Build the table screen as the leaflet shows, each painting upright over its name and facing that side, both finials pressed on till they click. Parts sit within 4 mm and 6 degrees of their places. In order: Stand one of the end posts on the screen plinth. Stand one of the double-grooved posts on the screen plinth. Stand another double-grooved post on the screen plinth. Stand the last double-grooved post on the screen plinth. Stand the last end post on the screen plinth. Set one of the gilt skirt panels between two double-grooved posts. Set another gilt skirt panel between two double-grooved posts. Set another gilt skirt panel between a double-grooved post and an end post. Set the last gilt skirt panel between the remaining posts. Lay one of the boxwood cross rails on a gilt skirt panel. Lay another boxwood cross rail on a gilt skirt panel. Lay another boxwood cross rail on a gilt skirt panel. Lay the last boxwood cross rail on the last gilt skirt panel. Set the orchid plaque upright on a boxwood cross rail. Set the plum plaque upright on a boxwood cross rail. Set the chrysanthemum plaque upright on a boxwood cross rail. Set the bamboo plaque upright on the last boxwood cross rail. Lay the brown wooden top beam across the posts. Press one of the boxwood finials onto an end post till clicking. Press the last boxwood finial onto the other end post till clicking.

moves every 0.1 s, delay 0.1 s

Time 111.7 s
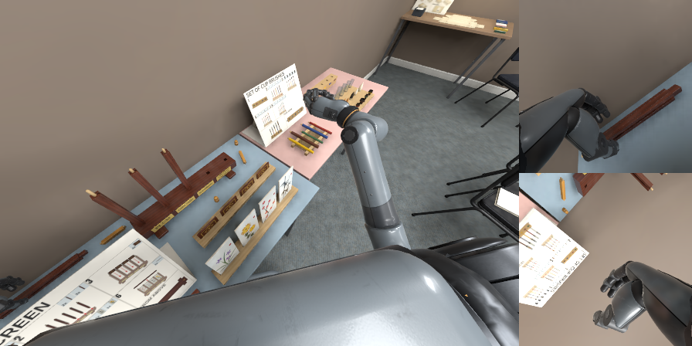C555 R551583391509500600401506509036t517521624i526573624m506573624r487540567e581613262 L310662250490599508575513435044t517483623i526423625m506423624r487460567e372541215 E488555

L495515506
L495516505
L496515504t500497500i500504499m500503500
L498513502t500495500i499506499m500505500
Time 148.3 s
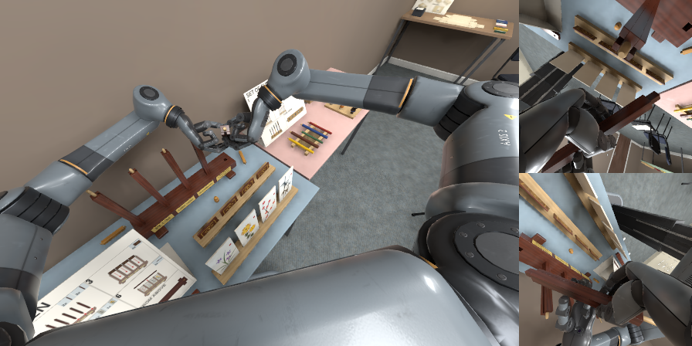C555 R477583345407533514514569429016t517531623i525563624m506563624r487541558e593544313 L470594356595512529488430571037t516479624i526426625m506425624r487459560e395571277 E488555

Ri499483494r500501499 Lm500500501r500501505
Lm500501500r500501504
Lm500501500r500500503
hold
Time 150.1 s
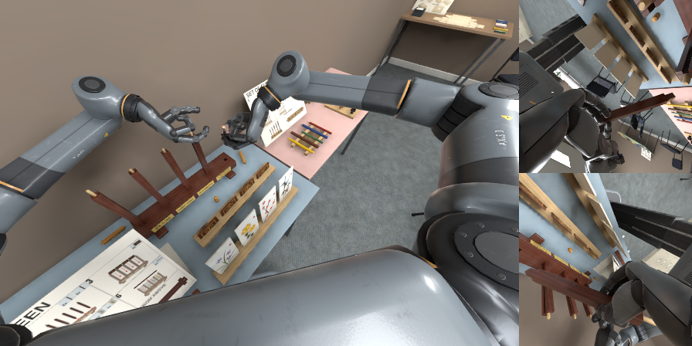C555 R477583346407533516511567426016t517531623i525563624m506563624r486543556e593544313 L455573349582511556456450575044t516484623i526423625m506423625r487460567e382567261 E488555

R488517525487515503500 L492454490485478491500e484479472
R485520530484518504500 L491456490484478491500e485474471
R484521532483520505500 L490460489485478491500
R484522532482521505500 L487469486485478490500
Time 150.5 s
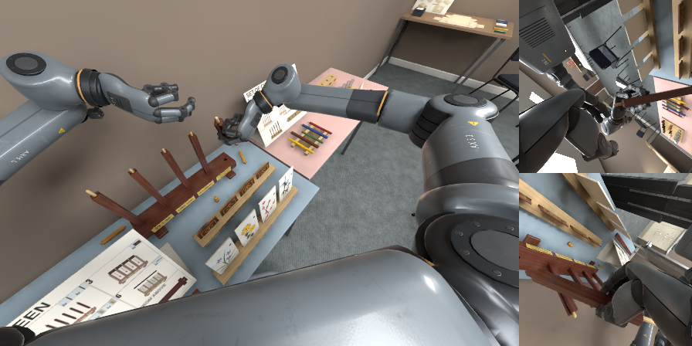C555 R471591358411533531489549414016t517531623i525563624m506563624r486543556e587551316 L451553345560518578426475563044t516484623i526423625m506423625r487460567e374557248 E488555

R485522531482521504500 L484478484485478490500
R486519529484520504500 L482488483487480492500
R486517527486518503500 L482495483488482493500
R488516524487516503500e483510504 L483498484489483494500e504476462
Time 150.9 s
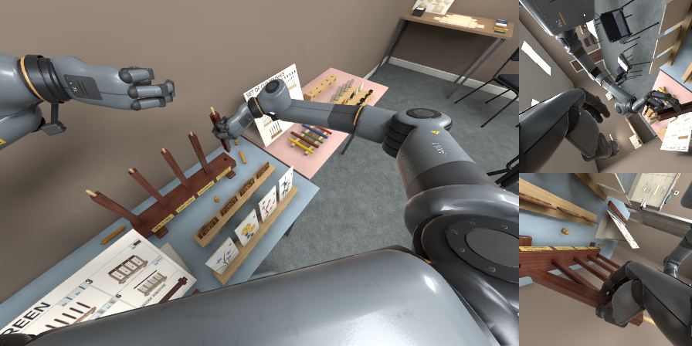C555 R464602374422540548457522412016t517531623i525563624m506563624r486543556e577561320 L442545338533531589406500535044t516484623i526423625m506423625r487460567e371542226 E488555

R490515521489514503500 L485499486490485494500e503490468
R491514519490513503500 L486500487491486494500e502506475
R491515518491512502500 L484499486490484494500e502512476
R492517515492510502500 L479498482487481493500e504510473
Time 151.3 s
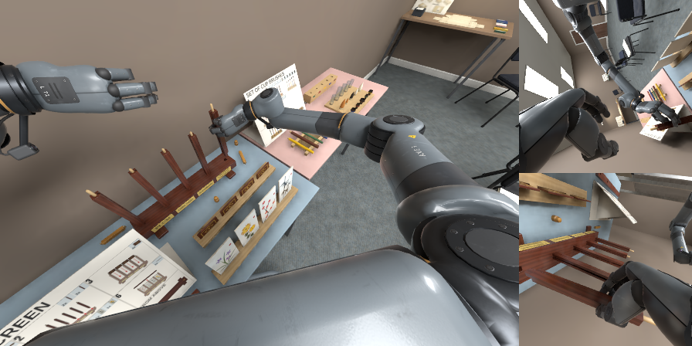C555 R460609383431546556440506420016t517531623i525563624m506563624r486543556e570566320 L435545332515543589401512511044t516484623i526423625m506423625r487459567e373541214 E488555

R494517511494507502500 L475498479485478492500
R497512505 L472497477484477492500
R500506501 L471497475484477491500
R501503499 L468497473484477491500
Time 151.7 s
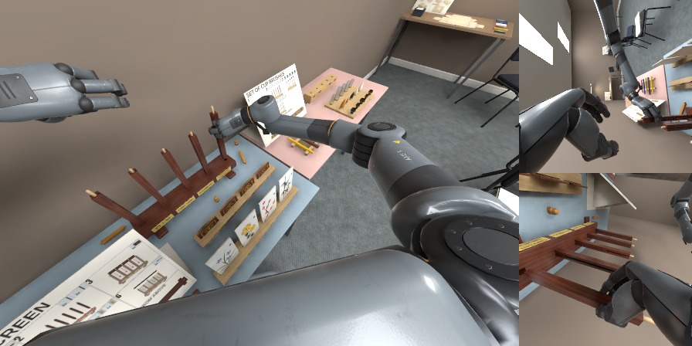C555 R458615386433548557435501424016t517531623i525563624m506563624r486543556e566570320 L422545321493562578407523473044t516484623i526423625m506423625r487459567e376544200 E488555

L467498473484478492500
R500500500 L467502474485480492500
L469509476487482493500
L473520479490487495500
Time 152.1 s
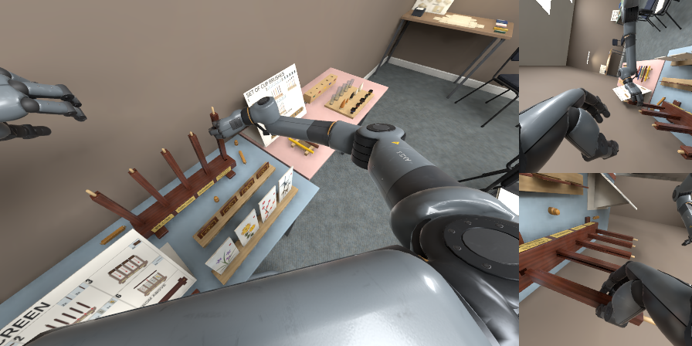C555 R458616386433547557435501424016t517531623i525563624m506563624r486543556e566570320 L407547309480579559423524441044t516484623i526423625m506423625r487459567e380546189 E488555

L478531482494492497500e511525482
L482541484497496499500e514532481
L485546487
L487544488
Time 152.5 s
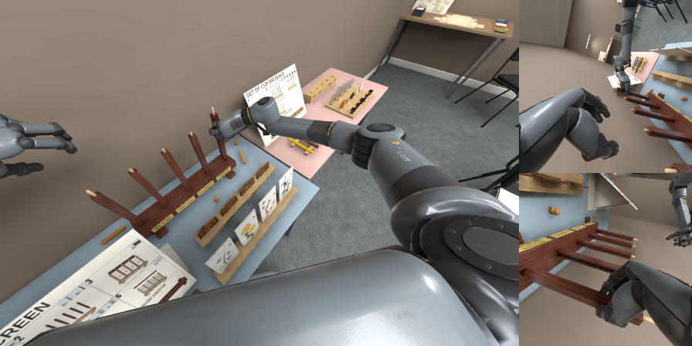C555 R458616386433548557435501424016t517531623i525563624m506563624r486543556e566570320 L399562302478582552429523434044t516484623i526423625m506423625r487459567e385555183 E488555

L490537490
L493527493
L495516496
hold
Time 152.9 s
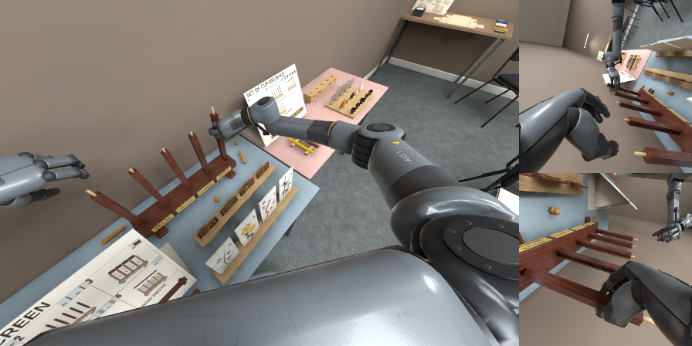C555 R458615386433547558435501424016t517531623i525563624m506563624r486543556e566570320 L395577299478582552428523434044t516484623i526423625m506423625r487459567e391563176 E488555

L500501500
hold
hold
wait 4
R501500501
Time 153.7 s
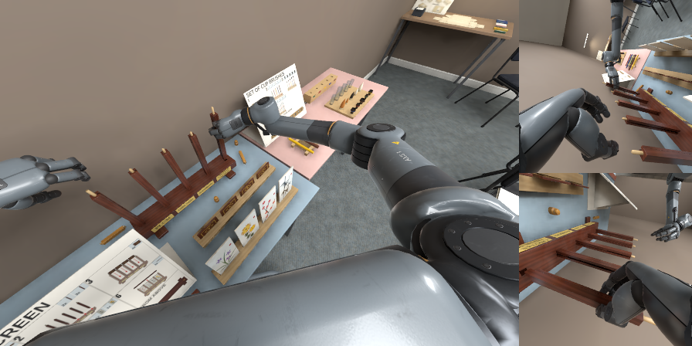C555 R458616386433548558435501424016t517531623i525563624m506563624r486543556e566570320 L395578298478582552429523434044t516484623i526423625m506423625r487459567e392564176 E488555

R501500501500501499500
R500501500501501499500
R500503500
R500505499
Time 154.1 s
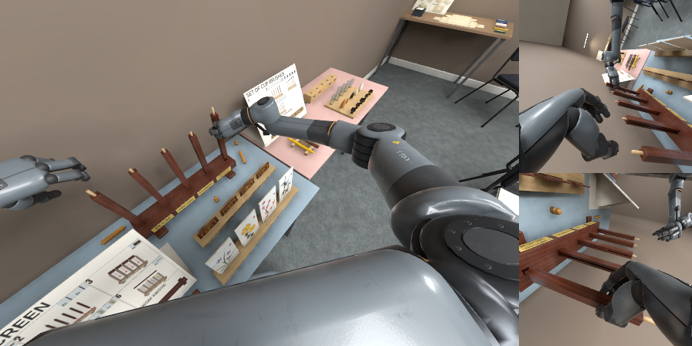C555 R459616386434548559434502425016t517531623i525563624m506563624r486543556e566570320 L395578298478582552428523434044t516484623i526423625m506423625r487459567e392564176 E488555

R500505500
R500504500
R500504500
R500505500 L501500500
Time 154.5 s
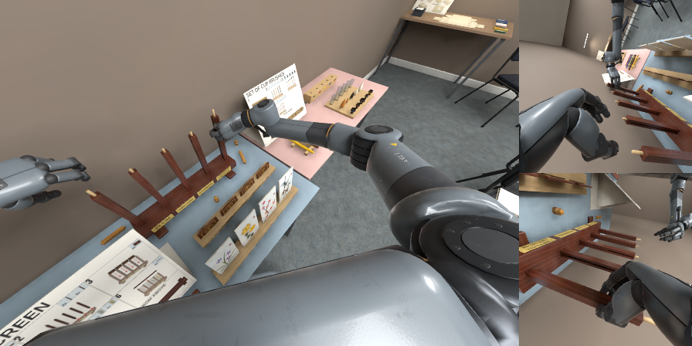C555 R459619386434548558434502425016t517531623i525563624m506563624r486543556e565572320 L395578298478582552428523434044t516484623i526423625m506423625r487459567e392564176 E488555

R500505499
R500505499
R500505500
R500505500
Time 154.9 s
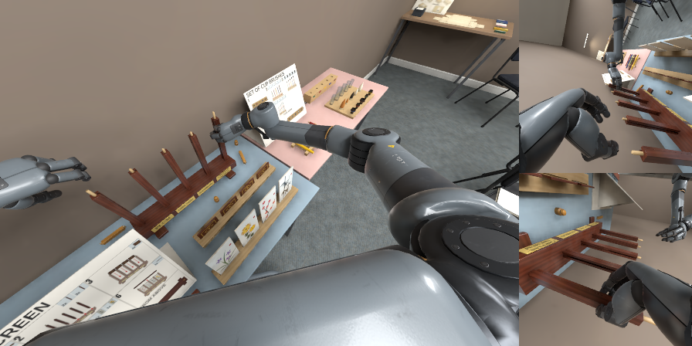C555 R458621386434548558435502424016t517531623i525563624m506563624r486543556e564573319 L395578299478582552428523434044t516484623i526423625m506423625r487459567e392564176 E488555

R501505500
R501504500t505532486
R500503500
hold
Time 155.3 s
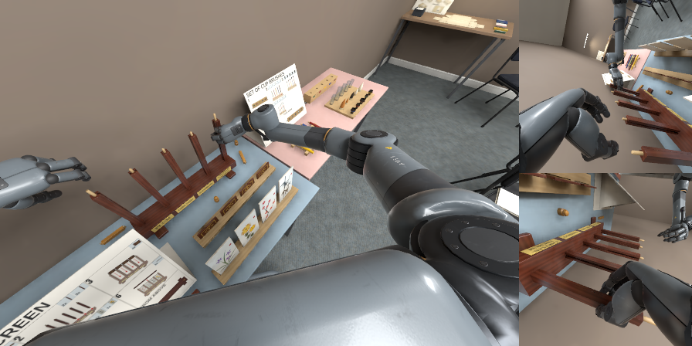C555 R459623386434548558434502424016t517531623i525563624m506563624r486543556e564574319 L395578299478582552428523434044t516484623i526423625m506423625r487459567e392564176 E488555

hold
Rt504528489i499485495m500485494
Rt502512497i499494498m500494498
Rt500499500i500501500m500501500
Rt500499500i500501500
R500500499t500499500i500502500m500502500
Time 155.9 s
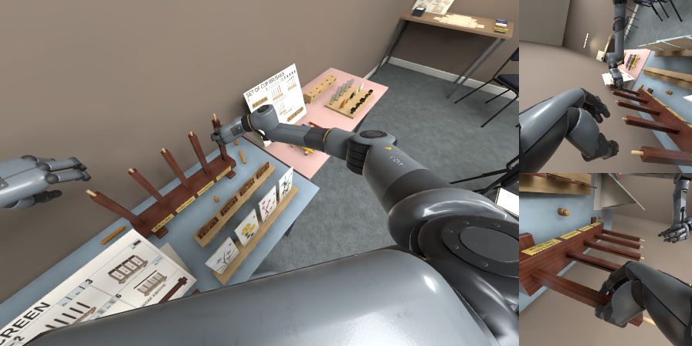C555 R458623386434548558434502424020t517529624i525565625m506564625r486543556e564574319 L395578299478582552428523434044t516484623i526423625m506423625r487459567e392564176 E488555

Rt500499500i500502500m500502500
Rt500496500i500504500m500504500
Rt500490500i501508500m500508500r500499505
Rt500492500i501506500m500506500
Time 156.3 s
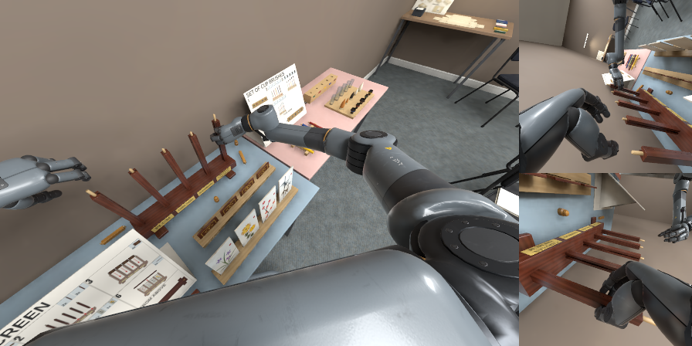C555 R458623386434548558434502425028t517525624i526570625m506569625r487542557e564574319 L395578299478582552428523434044t516484623i526423625m506423625r487459567e392564176 E488555

Rt500496500m500504500r500499505
Rr500499505
Rr500499505
hold
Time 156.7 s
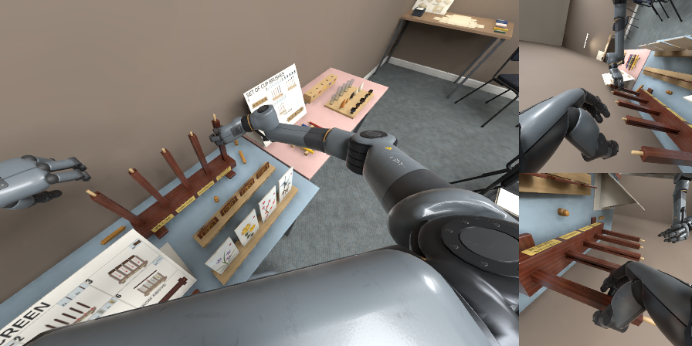C555 R458623386434548558434502424036t517520624i526573625m506573625r487541565e564574319 L395578299478582552428523434044t516484623i526423625m506423625r487459567e392564176 E488555

hold
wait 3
R503499498
R507497495
R512495490500501501500
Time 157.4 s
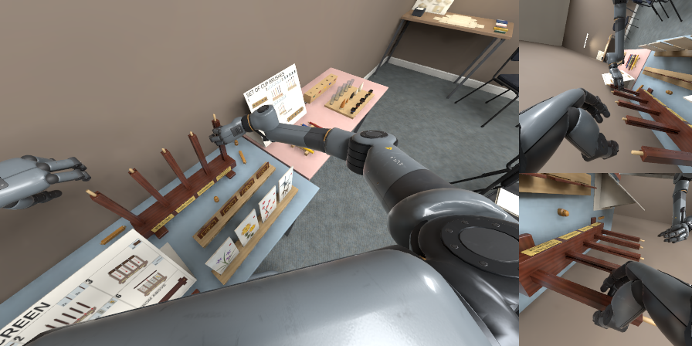C555 R459623386434548558435502424036t517520624i526573625m506573625r487541566e565574319 L395578299478582552429523434044t516484623i526423625m506423625r487459567e392564176 E488555

R516492484499502501500t500503500i500499500m500498500
R518490478499505503500m500499500
R516488474499509507500t500508498i500496499m500496499r500500499
R512491471498515511500t499503500i500497500m500497500r500500501
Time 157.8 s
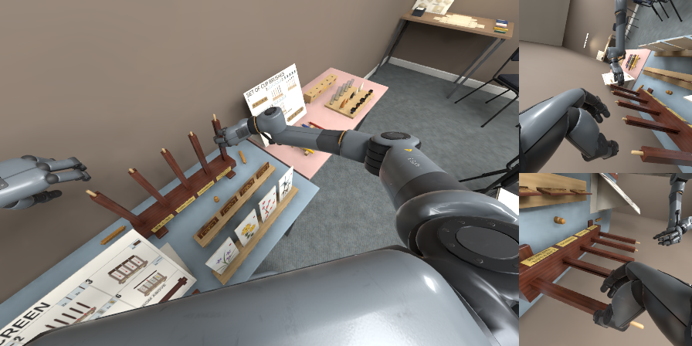C555 R465620379436547561431500427033t517522624i526573625m506572625r487541566e576573316 L395578299478582552428523434044t516484623i526423625m506423625r487459567e392564176 E488555

R509493471497520513500t500505499i500498500m500497499r500499500
R508495472495522513500t500498501i500501501m500500501r500500501
R507496474493523512500t500501500i500499500m500499500
R507498478490524509500t500507498i500496499m500496499r500500498
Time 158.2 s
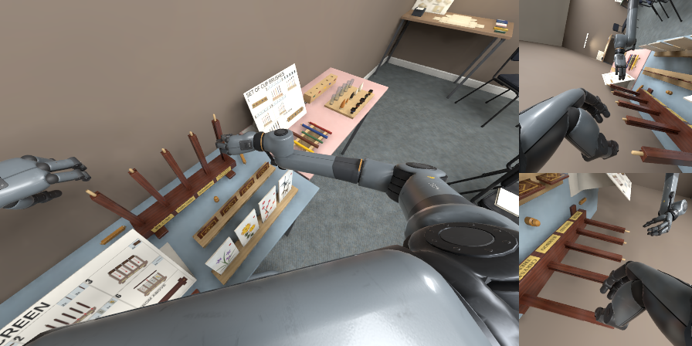C555 R470616366450540576414481453027t517526623i526570625m506569624r487540567e590590296 L395577299478582552428523434044t516484623i526423625m506423625r487459567e392564176 E488555

R506500482486523506500t500499500i500498500m500499500r500500501
R504501484483522503500r500500501
R503502485481521502500m500502501r500500501
R503502486480521502500
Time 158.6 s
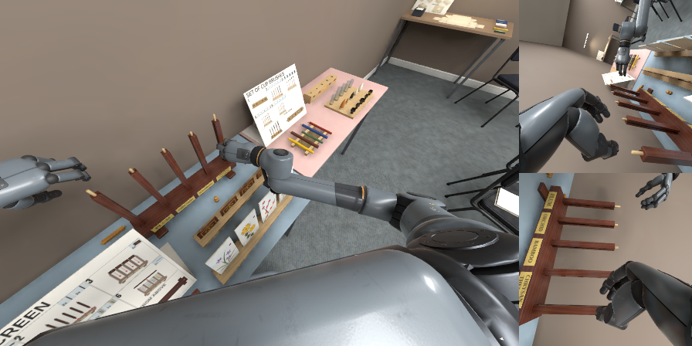C555 R474616358474555579406468491025t517527623i525568625m506568624r487540567e590596290 L395578299478582552428523434044t516484623i526423625m506423625r487459567e392564176 E488555

R504503486480520501500
R504508488479518500500
R504516491477517499500
R504527495476514498500
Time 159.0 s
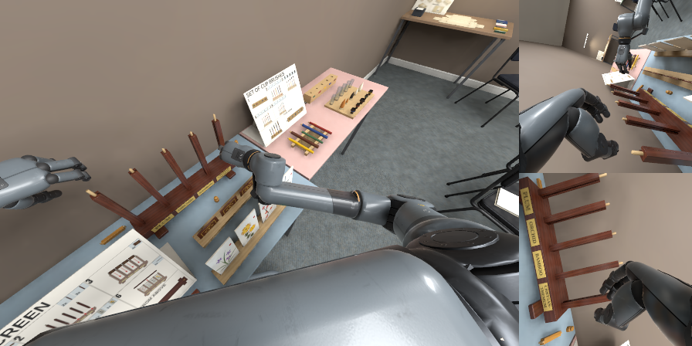C555 R477620352494578562409470529027t517525623i525568625m506568625r487540567e585599291 L395578299478582552428523434044t516484623i526423625m506423625r487459567e392564176 E488555

R505536498475511497500
R506541501473510497500
R506543502473509498500
R506542501475508498500
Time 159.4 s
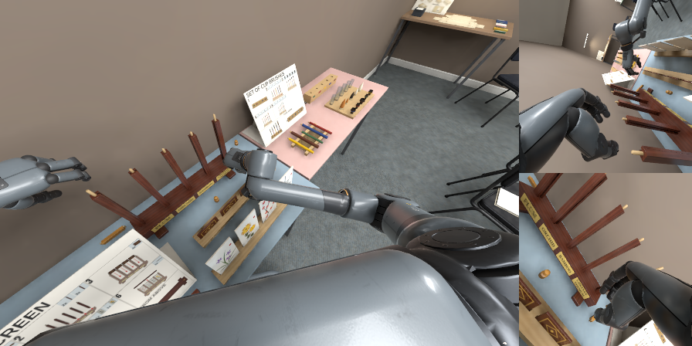C555 R480637350506596527416491553027t517525623i525568625m506568625r487540567e579601293 L395578299478582552429523434044t516484623i526423625m506423625r487459567e392564176 E488555

R506539501477507497500
R504529501482505498500
R503519501488503499500
R501509501494502500500
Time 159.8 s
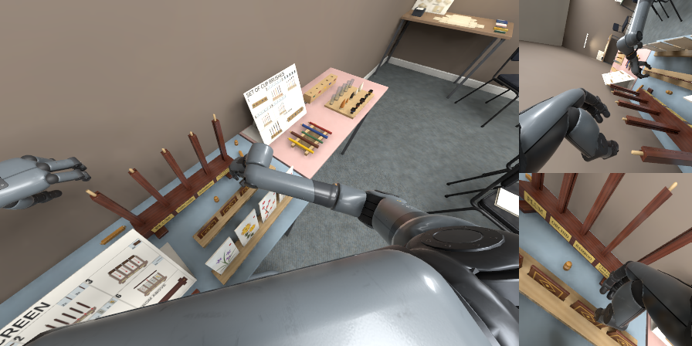C555 R482652349511599495421512560027t517525623i525568625m506568625r487540567e575601295 L395578299478582552429523434044t516484623i526423625m506423625r487459567e392564176 E488555

hold
R500500500
hold
hold
hold
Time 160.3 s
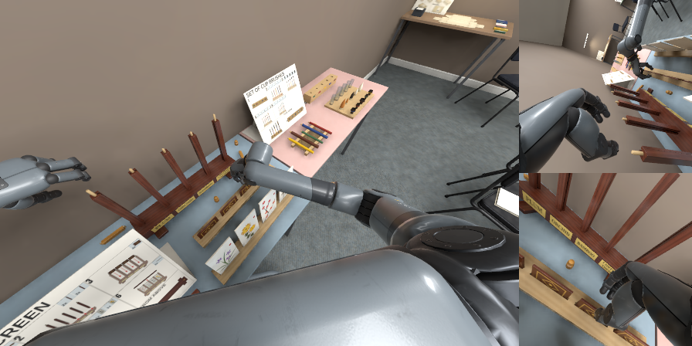C555 R482654349511599492422514561027t517525623i525568625m506568625r487540567e574601295 L395578299478582552429523434044t516484623i526423625m506423625r487459567e392564176 E488555

R501504499
R502510499501500500500
R502516499
R502520499t500503500i500497500m500497500
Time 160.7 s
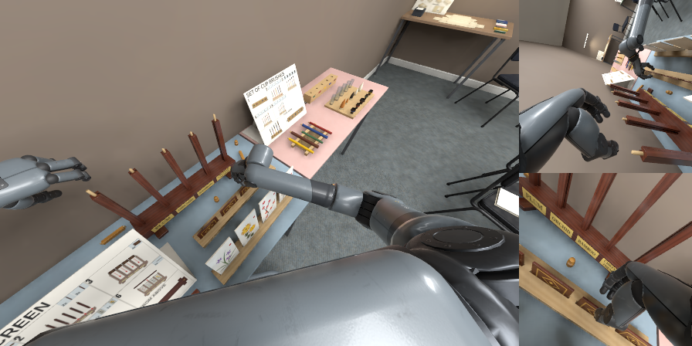C555 R482657349511599492422513561027t517525623i525568625m506568625r487540567e575602294 L395578299478582552428523434044t516484623i526423625m506423625r487459567e392564176 E488555

R502520499t500505500i499495500m500495500
R502517499t500505500i499495500m500495500
R501511499t500504500i499494500m500495500
R501507499t500504500i499494500m500495500
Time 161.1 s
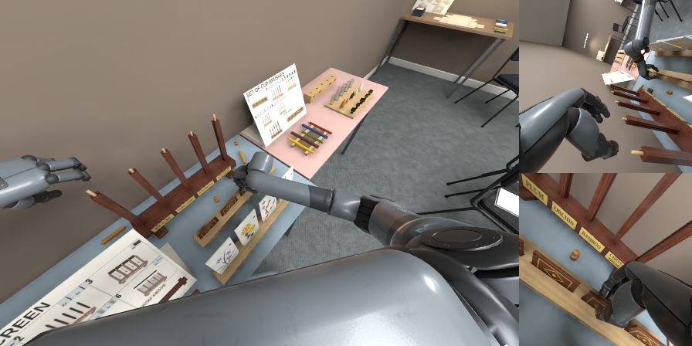C555 R483665348511599492422513561016t517530623i525563625m506563625r487540567e574604292 L395578299478582552428523434044t516484623i526423625m506423625r487459567e392564176 E488555

Rt500504500i499494500m500495500
Rt500504500i499494500m500494500
R500500500t500504500i499494500m500494500
Rt500504500i499494500m500494500
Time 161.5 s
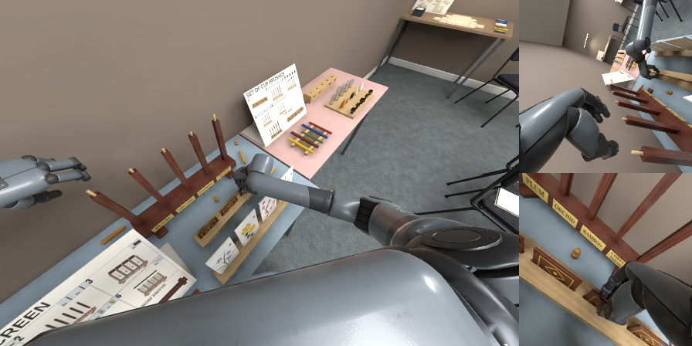C555 R483666348511599493422513561005t517535624i524556625m506556625r487540567e574604292 L395578299478582552428523434044t516484623i526423625m506423625r487459567e392564176 E488555

Rt500504500m500495499
Rt500507498i500495498m500497498
Rt502520492i499490495m500492495r500500497
Rt504531485i499484492m500487492
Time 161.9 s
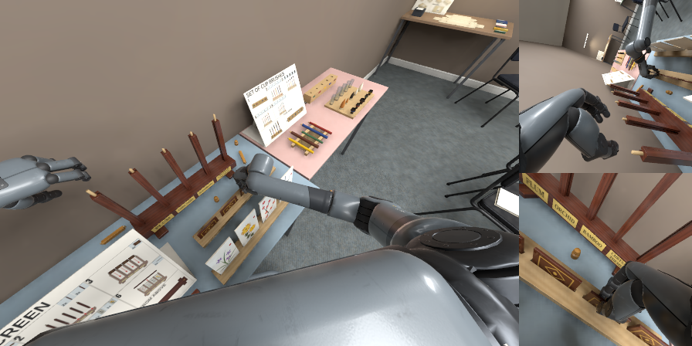C555 R483666348511599493422513561000t517536624i524553625m506554624r487540566e574604292 L395578299478582552428523434044t516484623i526423625m506423625r487459567e392564176 E488555

Rt505532483i499483491m500485491r500500497
Rt505532484i498481491m500484491r500500497
R500497500r500500497
R500492500r500500497
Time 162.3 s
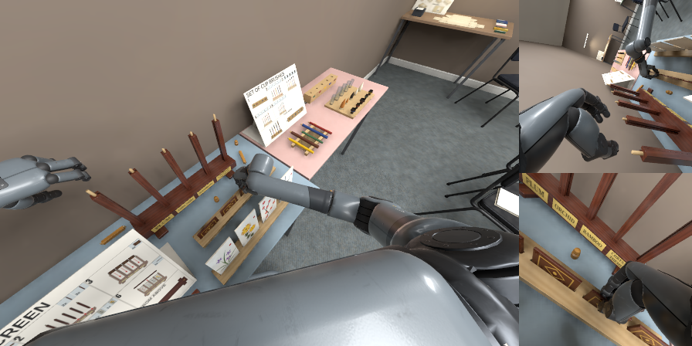C555 R483666348511599493422513561000t516538623i524553625m506553624r487540563e574604292 L395578299478582552428523434044t516484623i526423625m506423625r487459567e392564176 E488555

R499485501r500500497
R499478501
R499470501r500501497
R499463501
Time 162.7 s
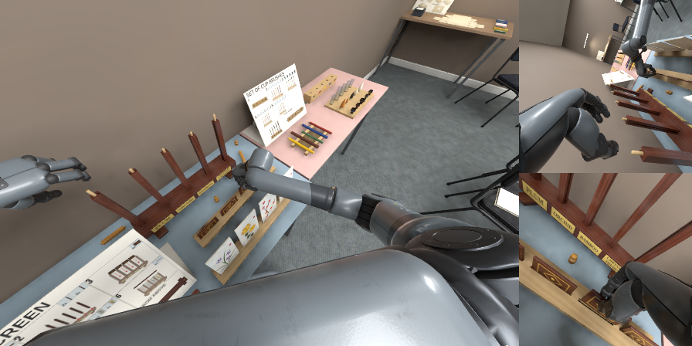C555 R483658348511599493422513561000t516538623i524553625m506553624r487540559e574603293 L395578299478582552428523434044t516484623i526423625m506423625r487459567e392564176 E488555

R500459500
R500459500r500501499
R500468500
R500480500e502492507
